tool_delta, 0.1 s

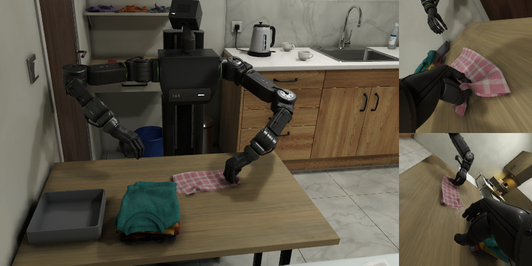R -223 603 1110, 13 99 -3, 97 -14 -21, 39, tips 12 14 104, 18 65 105, 3 65 105, -11 66 102, -24 68 92. L 138 718 1145, -13 99 -3, 97 13 22, 0, tips 16 -38 101, 24 -45 105, 3 -45 104, -11 -43 102, -23 -44 92. Base. Camera 1489, 1 42 91, 100 -2 0

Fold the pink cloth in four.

R500500500500500500499t500501500i500500500m500500500r500500500l500500500 L500500502500500500500t501478488i492516493m500505498r500502500l500500500
